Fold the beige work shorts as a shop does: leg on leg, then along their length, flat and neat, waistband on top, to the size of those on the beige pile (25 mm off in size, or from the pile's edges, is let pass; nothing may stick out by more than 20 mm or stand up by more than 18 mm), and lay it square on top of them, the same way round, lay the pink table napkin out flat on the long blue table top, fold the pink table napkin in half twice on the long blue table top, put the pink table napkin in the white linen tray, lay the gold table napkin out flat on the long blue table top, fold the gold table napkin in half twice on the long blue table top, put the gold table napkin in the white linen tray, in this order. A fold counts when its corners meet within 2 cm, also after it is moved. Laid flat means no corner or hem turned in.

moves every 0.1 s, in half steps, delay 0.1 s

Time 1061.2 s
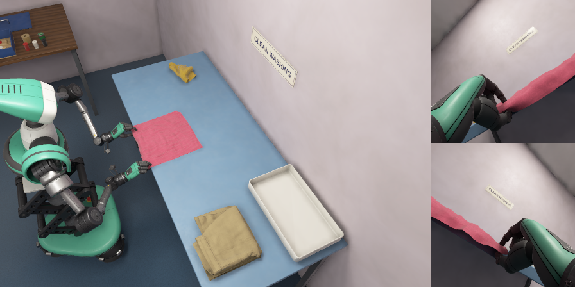C551 R412881519582543538539409518005t516532622i516561623m506544572r490540564l479540558e361846420 L382880585582544538460590481010t515474624i516442622m506456569r490460561l479460555e290836621

Rt501514496i501486495m500500497r500500497l500500498 Lt503472490i503518493m500500497l500499498
Rt498482505i497514504m500500502r500500502l500499502 Lt503475492i503516495m500500497r500499498l500499498
Rt499478505i498517504m500500502r500501504 Lt502480495i501512497m500500497l500499498
Rt499475504i498519503 Lt502483496i501508498m500499498r499499498
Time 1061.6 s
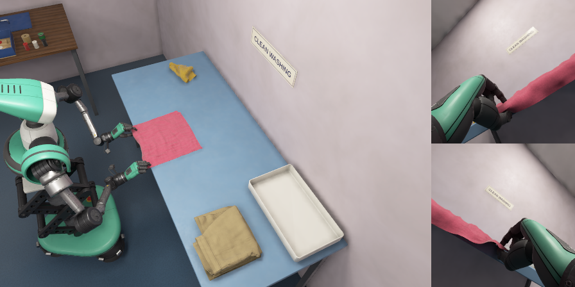C551 R412880519582542538539409518002t515535623i516561624m507544571r490540563l479539557e361845420 L382880585582544538461590481009t515474624i517442623m507456565r491459558l479459553e291836621

Rt500491501i500506501m500500502r500500502l500500502 Lt501487497i500505499m500499498l500499499
Rt500501500i500498500 Lt501489498i500503500m500499499r499499499l500499499
Rt500505499 Lt501491498i500501500r500498500
Ri500497499m500500501 Lt501493499i500501500m500500502r500499501l500500501
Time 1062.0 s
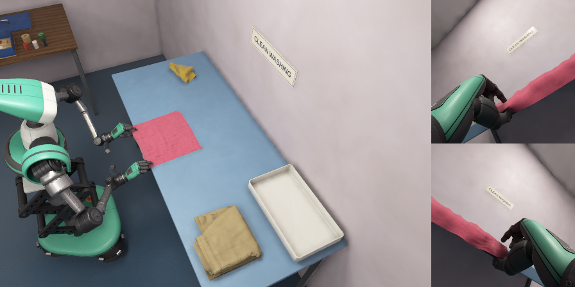C551 R413881519582542538539409518022t515521625i515572626m507544573r490540566l479539559e361846420 L382880585582544538460590481010t514473624i516440624m507455563r490458556l478458551e290836621

Lt501494499i500501500m500501503r500500502l501501502
Lt501495499i500501500m500501504r500501503l501502503
Lt501496499i500500501m500501504r500501503l501501503
Lt501497500m500500504r500501503l500501503
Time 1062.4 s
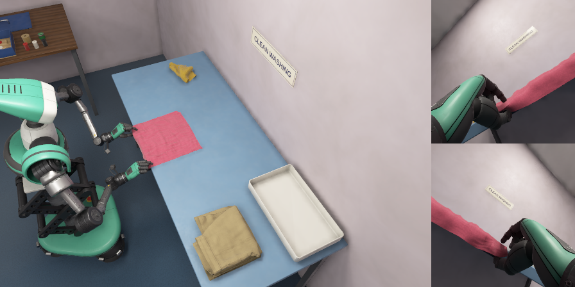C551 R413881520582542538539409518018t515524624i515570625m507543574r490540566l479539559e361846420 L382880585581544538460590481010t514472624i515438625m507456565r490458558l479459553e290836621

Lm500500504r500501503l500501503
Li500501499r500501503
Lm499500503l501500502
Rt500499500i500502500
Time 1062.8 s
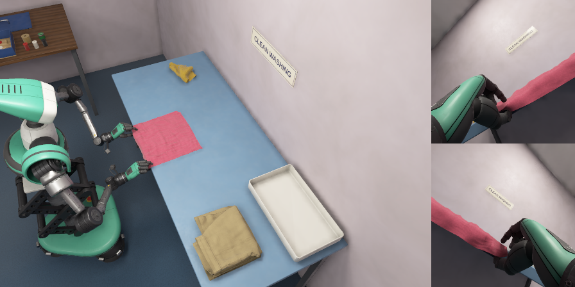C551 R413881519582542538539409518018t515524624i515570625m507543574r490540566l479539559e361846420 L382880585581544538460590481010t515473624i515438625m507456571r490460563l479461557e290836621

R502498500 L506502506t501498500i500498500r500500501
R502496500 L506504504502500498500t501500500i500496500m500500502r500500502l500500502
R502492502500502498500 L504506504t500505500i499492500m500500502r500500502
R500490502 L502506502502500496500t500503500i499495500m500500502r500500502
R500488500 L502508498t501506500i500495500
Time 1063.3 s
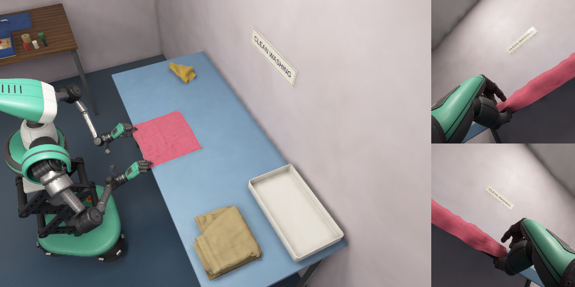C551 R413880519582542538538409518020t515523624i515572625m507544574r490540566l479539559e361845420 L382881585582544538460590482011t515473624i516435625m506456573r490460565l479461559e290837620

R500488498 L502510494t501505500
R498488500 L503508490t501505500
R498488500 L503506488t500501500
R498490500 L503504488t500499500
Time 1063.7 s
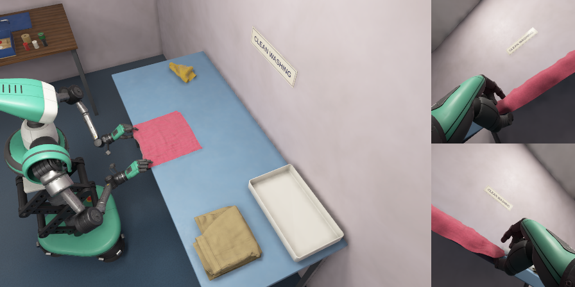C551 R413877519583542538538409517020t515523624i515572625m507544574r490540566l479539559e362845419 L383882584582542538462591482021t515479624i516429625m506456574r490460566l479461559e291838619

R498492498 L505504488t500495500i500502500
R498494498 L505502488t500491499i500507499m500500497r500500497l500500498
R498496498 L505502490t501490498i501510498
R498496500 L504502494t500493499m500500497r500500497l501500497
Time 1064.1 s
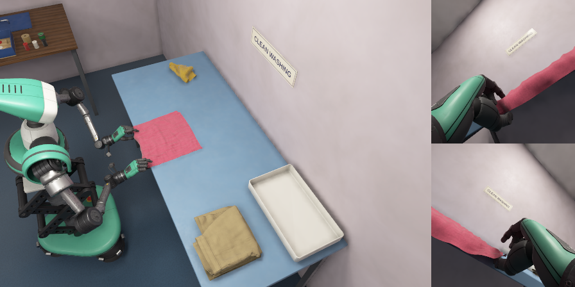C551 R412876519583542538538409517020t515523624i515572625m507544574r490540566l479539559e362844419 L384883582582542538462591482017t515475624i515429625m506456574r490460565l479461559e293840618

L504504496t500498500i501507499m500500497r500500497
Lt500501500i500505499m500500497r500500497l501499498
L502504498i500504500m500500497l500500498
Lt500502500i500503500r500499499l500500499
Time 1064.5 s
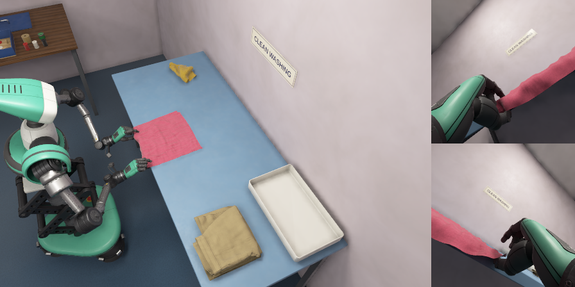C551 R412875519583542538538409517020t515523624i515572625m507544574r490540566l479539559e361844419 L384883580582542538462591482014t515472623i515430625m506456569r490460561l479460556e294840617

Lm500500501r500499501
Lt500502501i500503500m500500502l500500501
L498500500r500500502
L496498500500500502500t500503501i500501500m500500502r500500502l500500502
L492492501498500506500t500506501i500498500m500501503r500501503l501501503
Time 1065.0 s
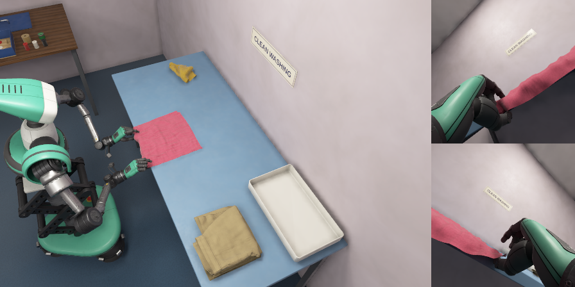C551 R412875519583542538538409517020t515523624i515572625m507544574r490540566l479539559e361844419 L384883580582542538462591482016t515474624i514428626m506457569r490459562l479460555e294840617

L488486499497500510500t500508500i500495500m500501503r500501503
L484482503495498510500t500504500i500497500m500500502r500500502l500500502
L481486515495500510500t500504500i500497500m500499502r500500502e483476521
L483490523497500508500l500500501e479472521
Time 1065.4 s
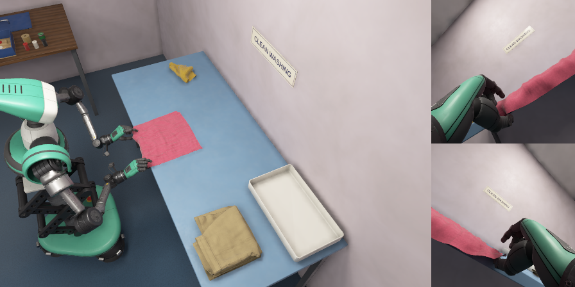C551 R412875519583542538538409517020t515523624i515572625m507544574r490540566l479539559e362844419 L382881580580547537457588481024t515481625i515425626m506458572r490460565l479461558e291838619

L486494529496500506500i500498500e477476520
L490500529496500504500
L495510522498500504500
L501512514
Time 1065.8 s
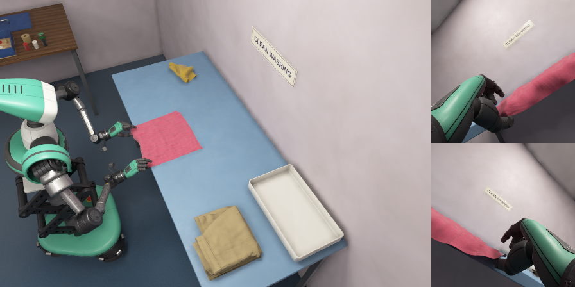C551 R412875519583542538538409517020t515523624i515572625m507544574r490540566l479539559e362844419 L379880586577553536452585478028t514483625i515423626m506457574r490460566l479461560e287833623

L503512508
L500510502
hold
hold
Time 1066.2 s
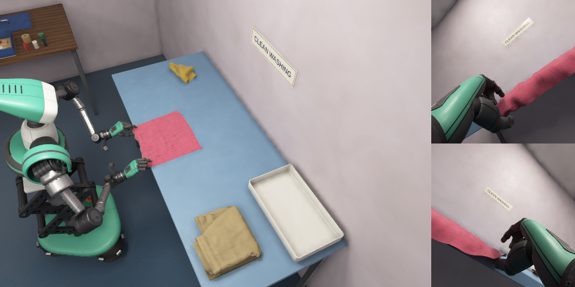C551 R412875519583542538538409517020t515523624i515572625m507544574r490540566l479539559e362844419 L379882588577553536451585478028t514483625i515423626m506457574r490460566l479461560e286833623

hold
hold
L500500500
L500502500
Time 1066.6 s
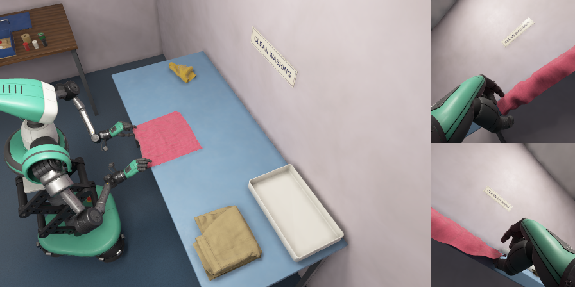C551 R412875519583542538538409517020t515523624i515572625m507544574r490540566l479539559e362844419 L379882588577553536451585478028t514483625i515423626m506457574r490460566l479461560e286833623

L500504500
hold
L500502500
L500504500
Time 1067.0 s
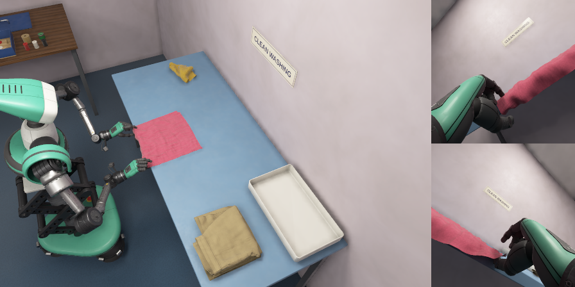C551 R412875519583542538538409517020t515523624i515572625m507544574r490540566l479539559e362844419 L379883588577553536452585478028t514483625i515423626m506457574r490460566l479461560e286834623

L500504500
L500504500
Li501501500
hold
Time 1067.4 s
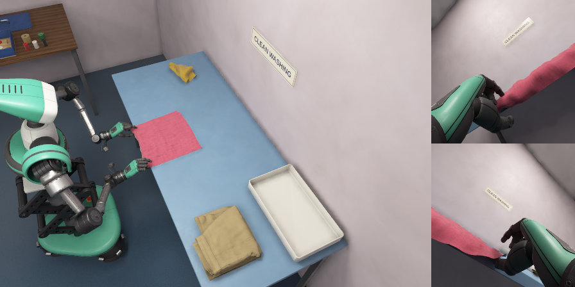C551 R412875519583542538538409517020t515523624i515572625m507544574r490540566l479539559e362844419 L379884588577553536452585478029t514483625i514422626m506456574r490460566l479461560e287834623

hold
Li500503499
hold
hold
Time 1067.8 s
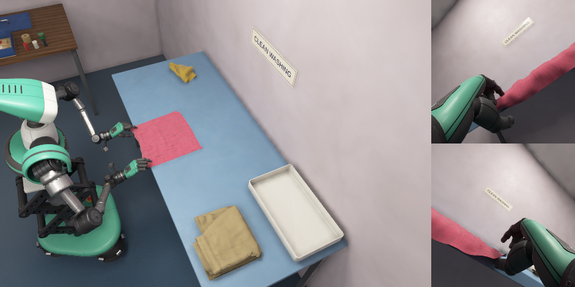C551 R412875519583542538538409517020t515523624i515572625m507544574r490540566l479539559e362844419 L379884588577553536452585478029t515483625i515421626m506456574r490460566l479461560e287834623

L502502504
L505502508i501504500
L507504512
L507504514
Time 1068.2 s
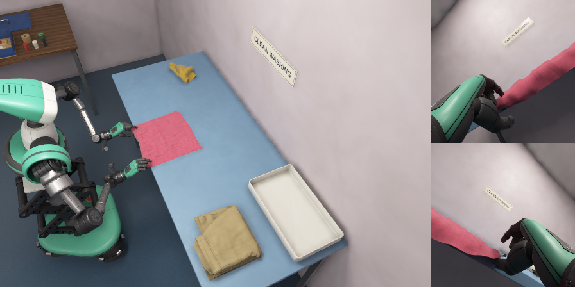C551 R412875519583542538538409517020t515523624i515572625m507544574r490540566l479539559e362844419 L379884588577553536452585478029t515483625i515421625m506456574r490460566l479461560e287834623

L507502514i500505500
L509502513
L509502513i500506500
L507502514i500506500
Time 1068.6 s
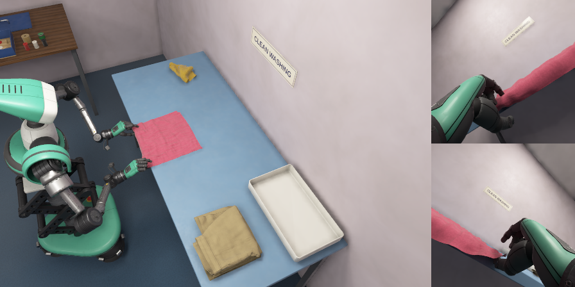C551 R412875519583542538538409517020t515523624i515572625m507544574r490540566l479539559e362844419 L381884591577553536452585478029t515483625i515421625m506456574r490460566l479461560e287834623

L507502514
L507504514i500506500
L505504510i500506500
L502504506
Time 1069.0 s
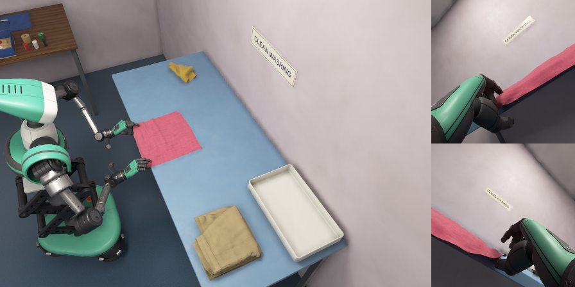C551 R412875519583542538538409517020t515523624i515572625m507544574r490540566l479539559e362844419 L382884593577553536452585478029t515483625i515422625m506456574r490460566l479461560e286833624

Li501506500m500500501
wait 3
L502500502i500506499
L502498502
L502492502
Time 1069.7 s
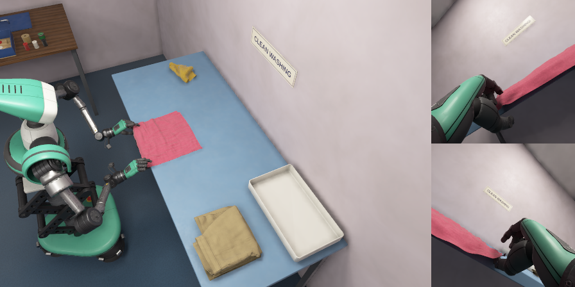C551 R412875519583542538538409517020t515523624i515572625m507544574r490540566l479539559e362844419 L382883593577553536452585478028t515483625i515424625m506457574r490460566l479461560e286833624

L500488498500500500500
L499490488502500496500
L501496480503500492500i500498500
L500502476504500494500i500496501
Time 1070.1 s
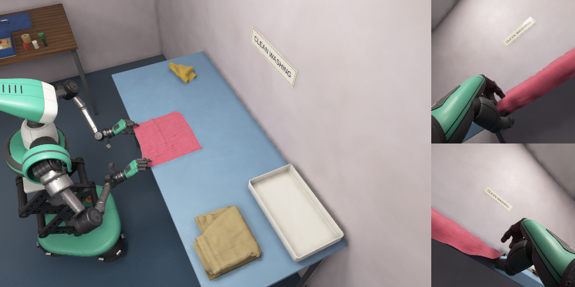C551 R412875519583542538538409517020t515523624i515572625m507544574r490540566l479539559e362844419 L382882591578551536453586478026t515483625i515428625m506457575r490460566l479461560e286833624

L502500476504500494500i500495501
L504500474504500494500i500497500
L504500476502500494500
L506500476502500496500
